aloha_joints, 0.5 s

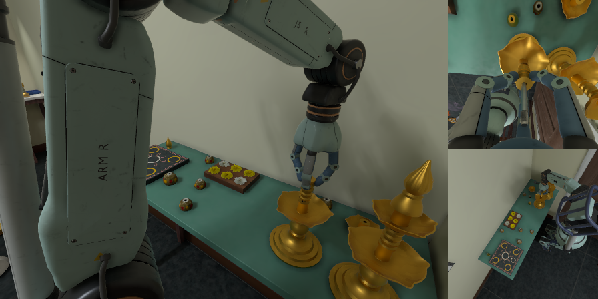R joints 24 -4 106 5 67 89, 352 -145 218, 1 0 -100, -41 -91 -1, 22, tips 0 -18 147, 17 10 147, -16 10 146. Torso joints 153. Base. Camera -81 -229 489, 72 55 -44, 61 -80 0
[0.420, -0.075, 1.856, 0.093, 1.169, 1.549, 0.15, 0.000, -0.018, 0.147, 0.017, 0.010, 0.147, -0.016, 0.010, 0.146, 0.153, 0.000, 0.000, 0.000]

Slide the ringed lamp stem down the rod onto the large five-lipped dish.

[0.417, -0.066, 1.881, 0.095, 1.133, 1.548, 0.05, 0.000, -0.006, 0.142, 0.002, 0.000, 0.139, -0.003, 0.004, 0.139, 0.153, 0.000, 0.000, 0.000]
